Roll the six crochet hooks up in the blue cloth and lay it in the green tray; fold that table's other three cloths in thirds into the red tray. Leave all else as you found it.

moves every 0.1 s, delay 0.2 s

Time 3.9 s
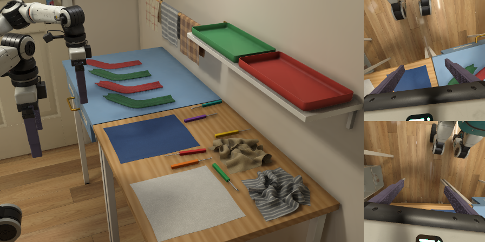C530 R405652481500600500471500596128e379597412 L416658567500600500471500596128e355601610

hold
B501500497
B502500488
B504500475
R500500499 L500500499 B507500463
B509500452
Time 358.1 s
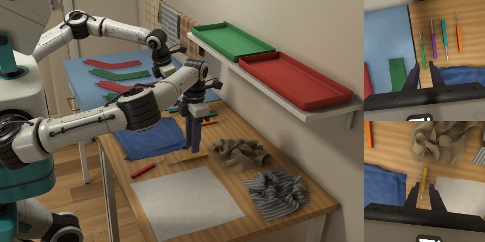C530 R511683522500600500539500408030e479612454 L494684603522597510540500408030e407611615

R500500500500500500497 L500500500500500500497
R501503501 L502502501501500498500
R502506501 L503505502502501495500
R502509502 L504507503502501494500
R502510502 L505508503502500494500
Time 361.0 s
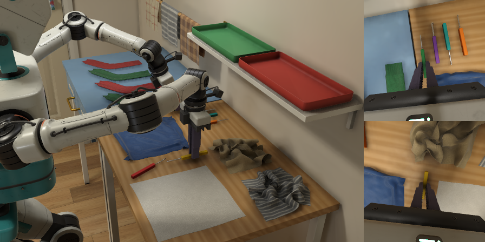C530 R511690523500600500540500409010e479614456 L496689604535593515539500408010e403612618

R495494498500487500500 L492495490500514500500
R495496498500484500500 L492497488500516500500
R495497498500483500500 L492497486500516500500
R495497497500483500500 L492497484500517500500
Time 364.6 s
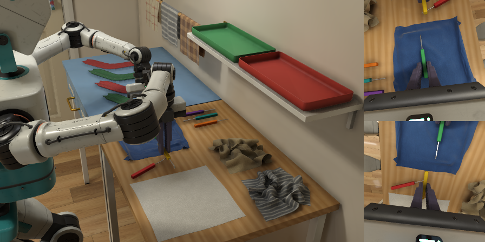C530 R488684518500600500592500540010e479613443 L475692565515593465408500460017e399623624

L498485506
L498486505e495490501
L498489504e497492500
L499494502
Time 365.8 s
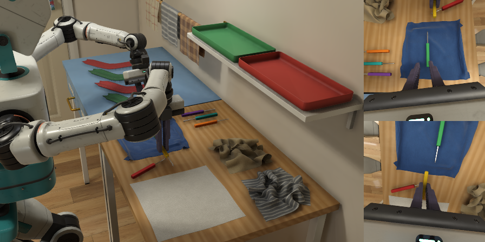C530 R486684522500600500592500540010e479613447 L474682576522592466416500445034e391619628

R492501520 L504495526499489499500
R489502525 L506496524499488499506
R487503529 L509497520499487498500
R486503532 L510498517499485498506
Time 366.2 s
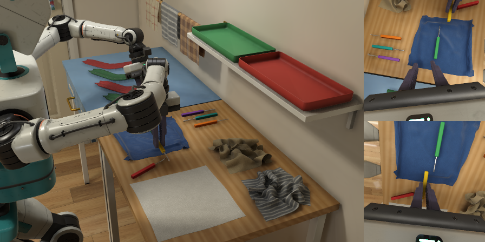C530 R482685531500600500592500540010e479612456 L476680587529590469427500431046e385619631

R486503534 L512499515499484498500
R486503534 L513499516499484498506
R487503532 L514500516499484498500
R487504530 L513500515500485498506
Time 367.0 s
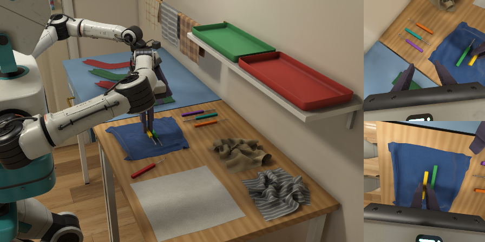C530 R471688557500600500592500540010e473615482 L487679601546587484467500406070e383618631

R499508502 L504499504500491499500
R499508502
R499508502e499500503
R500506501500500500510
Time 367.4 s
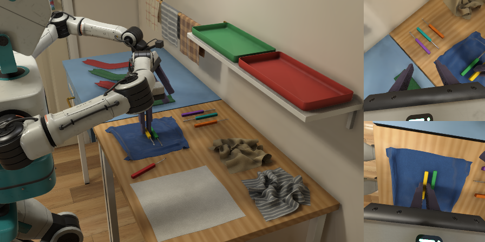C530 R470691559500600500592500540010e472617484 L489679603549587491481500402070e384616630

R500503500500500500506
hold
hold
R500499500
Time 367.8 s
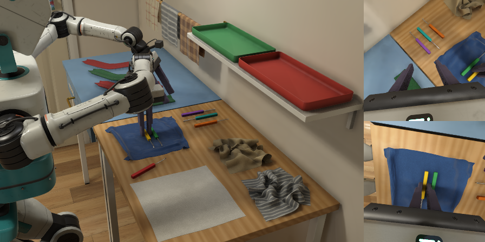C530 R470693559500600500592500540016e472617484 L489679603549587491481501402070e384616631

R501493500
R501486499
R500484499
R500486499
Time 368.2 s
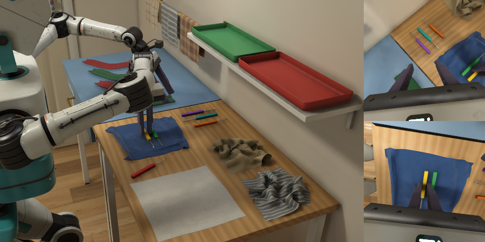C530 R470690559500600500592500540016e472615484 L489679603549587491481501402070e384616631

R501491499
hold
hold
hold
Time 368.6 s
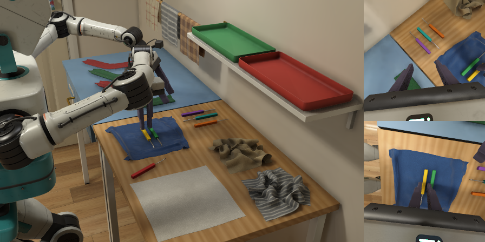C530 R470686559500600500592500540016e472614483 L489679603549587491481501402070e384616631

R500499492500504500500 L501500500500498500504
R502498483500508500503 L502501500500495500507
R504497476500509500500 L503501499499494500500
R504497472499509500504 L504500500499495499511
R504497470499509500500 L504501500500495499500
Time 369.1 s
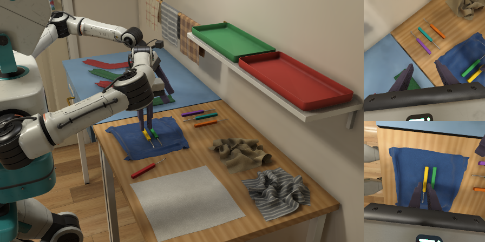C530 R471685554500600501595500532016e474612477 L490679603549587493486500401075e385615630

R503497470500510500500 L504501499500494499504
R502499472500513501500 L505501499500494500500
R502500474499516501500 L505501500500494500505
R502501474499517500500 L508501499500494499500
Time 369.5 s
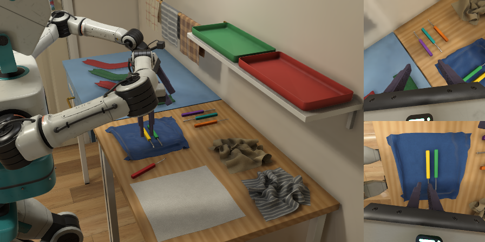C530 R472684541501600501598499517020e477610464 L491679603551586497494500400085e387615629

R501500474499516500503 L511502495500493498505
R501501473500516500500 L513502494500492499500
R501501473500517500504e498494474 L515502494500492499505
R500501474499517501500 L516503492501492499500
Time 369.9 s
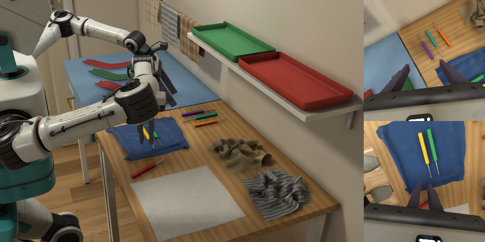C530 R473684529501600500600499492020e478608453 L495680602552585502505500400095e392614626

R500501475499517501500 L517503492501492499506
R500501476500517500500 L518503492500492499500
R500501478500516500500 L518504492500492498505
R500502480499516500500 L518504491500493498500
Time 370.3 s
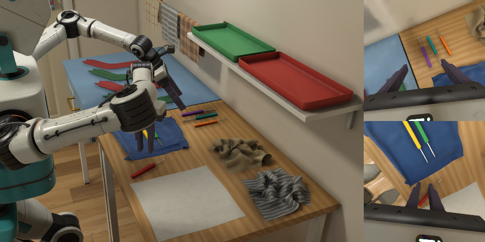C530 R474685518500600500594500466024e477607442 L503681599552585509517500401106e400613621

R500502482499516500503 L517503491501493499505
R500503486500514500500 L516503492501492499500
R500505489500512500500 L515504492500492498500
R499506492500512501500 L513505493500494499500
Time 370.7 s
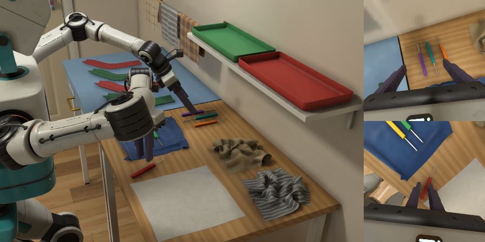C530 R474686509501600500583499444024e475607434 L511683595552584516529500404116e409614613

R499505495500511501500 L511506494501497499500
R500503497500506500500 L511507494500498499500
R500501499 L510508494500498499503
L508506495500497499500
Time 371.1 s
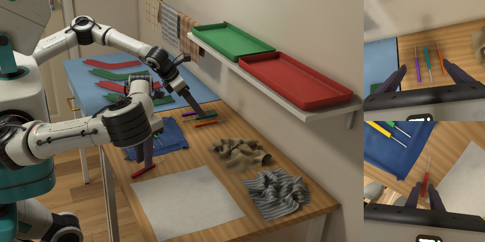C530 R473688506500600500572500431027e475608432 L516686592552583520536500407116e415616608

L506505496
L504503498501499499500
hold
L500499500500500500500
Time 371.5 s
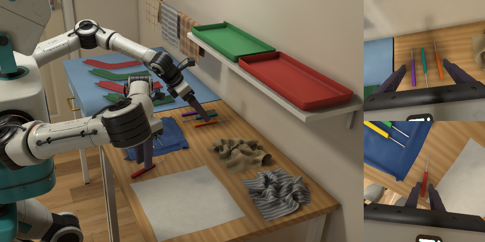C530 R473688506500600500572500431027e475608432 L520688590552583522539500408119e417617605

hold
L500500500
hold
hold
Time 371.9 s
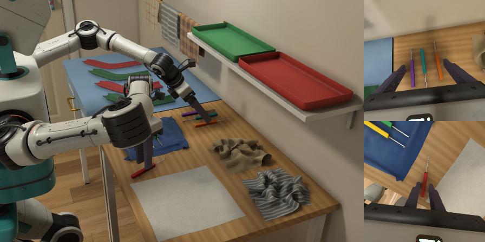C530 R474688506500600500572500431027e475608432 L520688590552582522540500408119e417617605

R500503500 L501503500
R500506500 L502505500
R500509500 L502507501
R499510500 L502508501
R499509501e501500503 L502507500
R500506501 L502506500
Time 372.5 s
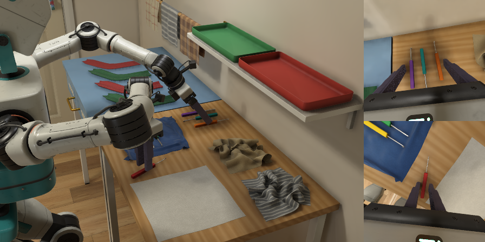C530 R473691506500600500572500431027e476609432 L521690590552582523539500408119e418619604

R501503500
hold
hold
R500500500500500500488 L500500501500500500490
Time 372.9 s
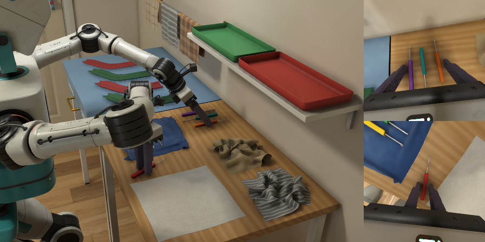C530 R473693506500600500572500431027e476609433 L521693590552582522539500408119e419620604

hold
L500500500
hold
R500500500500500500492 L500500500500500500492
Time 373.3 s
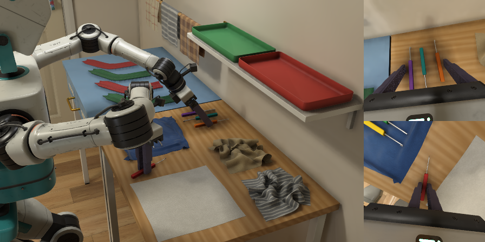C530 R473693506500600500572500431015e476609433 L521693591552582522539500408109e419620604

hold
L500500500500500500491
hold
L500500500500500500491
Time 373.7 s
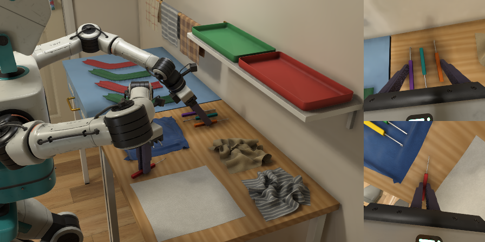C530 R473693506500600500572500431010e476609433 L521693590552582522539500408092e419620604

hold
L500500500500500500492
hold
L500501500
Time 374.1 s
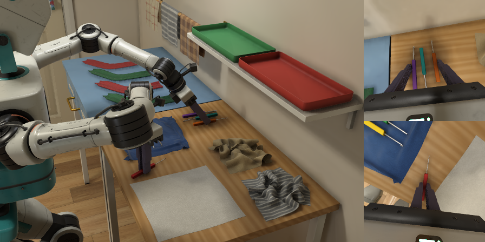C530 R473693506500600500572500431010e476609433 L521692590552582522539500408075e419620604

L500501500500500500491
hold
L500500500
hold
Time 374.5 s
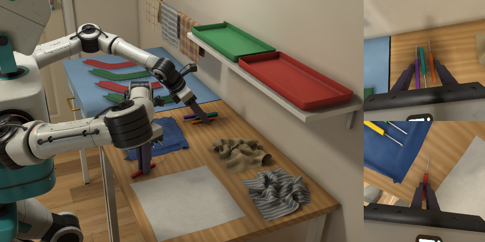C530 R473693506500600500572500431010e476609433 L521693590552582522539500408066e419620604

L500500500500500500491
hold
L500500500
hold
L500500500500500500492
hold
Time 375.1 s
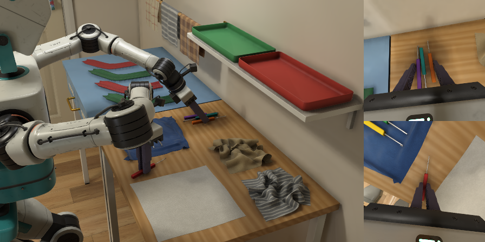C530 R473693506500600500572500431010e476609433 L521693590552582522539500408057e419620604

hold
hold
L500500500500500500491
hold
hold
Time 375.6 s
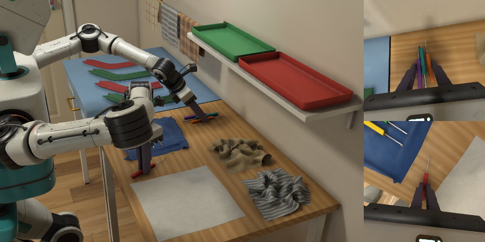C530 R473693506500600500572500431010e476609433 L521693590552582522539500408040e419620604

hold
L500500500500500500495
hold
L500500500500500500495
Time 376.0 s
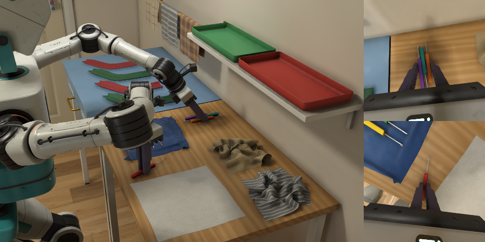C530 R473693506500600500572500431010e476609433 L521693590552582522539500408036e419620604

hold
L500500500500500500492
hold
hold
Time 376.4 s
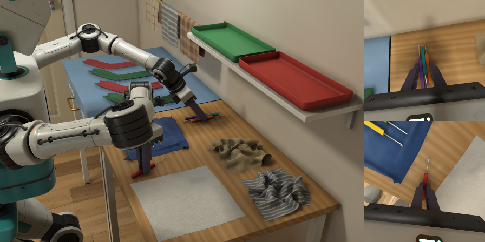C530 R473693506500600500572500431010e476609433 L521693590552582522539500408033e419620604

hold
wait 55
R500497501 L499498500
R500493501 L499496500
R500490501 L499493500
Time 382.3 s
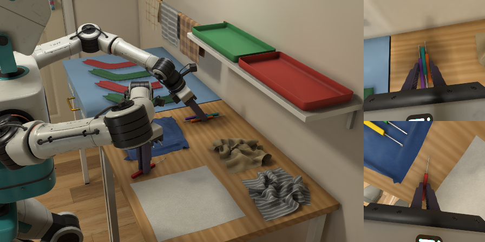C530 R473693506500600500572500431010e476609433 L521693590552582522539500408033e418620604

R500490501 L498492500
R500491501 L497493499
R500492502500499500500 L496494499500501500500e497491501
R502494505500493500500 L494495500500506500500e492492508
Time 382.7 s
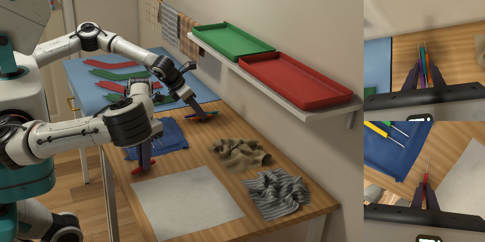C530 R473689506500600500572500431010e475607432 L521690590552582522539500408033e418618605

R503496508500487500500 L491496503500512500500e486498518
R503498511499485500500 L488498504500515500500
R503498513500484500500 L487497504500516500500
R504498515500484500500 L486497504500516500500
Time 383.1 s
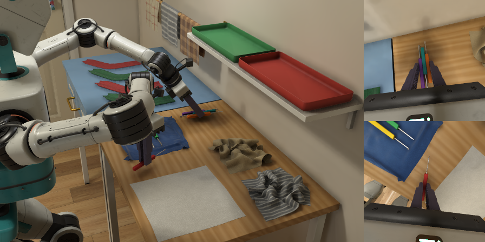C530 R474687509500600500581500441010e476607436 L517688591555582516528500404033e412616611

R505498516500484500500 L485498505500516500500
R505498517500484500500 L484498506500515500500
R505499517501484500500 L483498505500515500500
R504499517501484499500 L484499504500516500500
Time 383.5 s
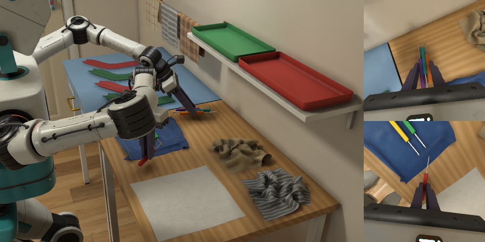C530 R476686516500600499593500463010e477608443 L511687593558582502503500400033e402618620

R504499517500484499500 L485499503500516500500
R503500519500485500500 L484499502500515501500
R503501520500486500500 L484499500500515501500
R503501522501486500500e500501521 L484499499500515500500
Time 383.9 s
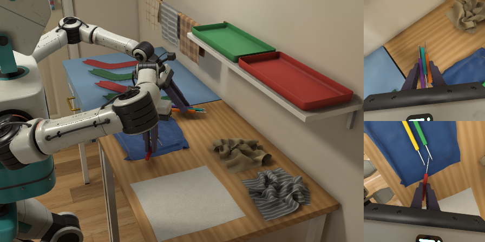C530 R478686524500600500599500487010e478610450 L503686594557582489480501402033e394621627

R502501524501486500500 L483498499500515500500
R501502524500486500500 L482498499500515500500
R501502524500485499500 L483499498500515501500
R501502523501485499500 L483500498500515501500
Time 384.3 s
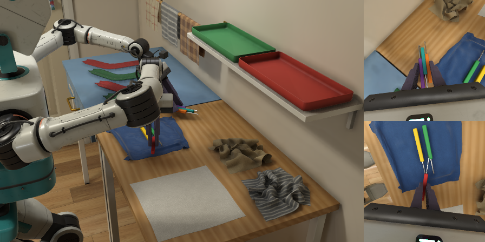C530 R479686534500600500600500509010e478611461 L496685594552582476458501409033e388624631

R501502522501486500500 L484499499500515500500
R500502521500486500500 L486499499500515500500
R498502520500487499500 L487499498500515500500
R497503517501492499500 L489499499500515500500
